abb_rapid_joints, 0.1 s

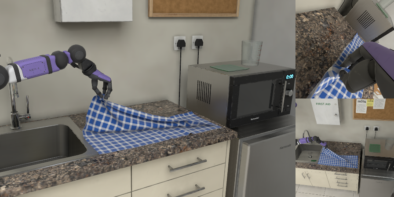R joints -11 1 106 12 -70 -9, 476 78 1075, 0 -3 -100, 99 12 0, 0, tips 17 48 117, 23 61 122, 3 59 122, -12 56 120, -28 57 108. Torso joints 551. Base. Camera -6 -1165 1451, 48 83 -28, 86 -50 1
MoveAbsJ [-11.3,1.1,105.6,11.8,-69.5,-8.6], vmax, fine, tool0;
g_MoveTo 0.0;
Set_thumb [17.3,48.4,116.5];
Set_index [22.9,60.9,122.4];
Set_middle [3.4,59.4,121.9];
Set_ring [-12.5,55.9,119.7];
Set_little [-28.0,57.2,107.6];
Set_torso [550.9];
Set_base [0.0,0.0,0.0];

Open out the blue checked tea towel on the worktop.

MoveAbsJ [-17.7,3.7,103.1,20.1,-71.6,-10.9], vmax, fine, tool0;
Set_thumb [21.3,74.6,98.5];
Set_index [19.6,36.5,112.5];
Set_middle [4.3,49.2,117.4];
Set_ring [-12.5,56.6,119.7];
Set_little [-27.1,57.8,108.0];
Set_base [0.0,-0.1,0.0];
